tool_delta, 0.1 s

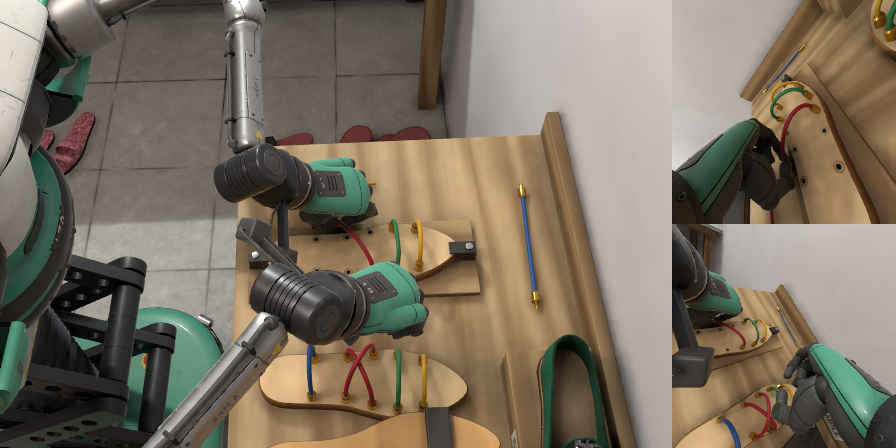R 19 820 390, 0 100 -1, 80 1 60, 8, tips 17 31 106, 18 63 108, 6 43 74, -10 41 66, -21 39 59. L -22 912 584, -4 96 26, -98 1 -20, 0, tips 18 -35 106, 19 -52 108, 7 -44 70, -10 -40 62, -21 -39 56. Base. Camera 1813, -3 84 54, 100 3 0

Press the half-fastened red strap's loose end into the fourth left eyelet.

R500500500500500500501t500500500i500499500m500500500r500500500l499500500 L500500501500500500501t500497498i500503498m500500496r500499498l500499498 B500500500
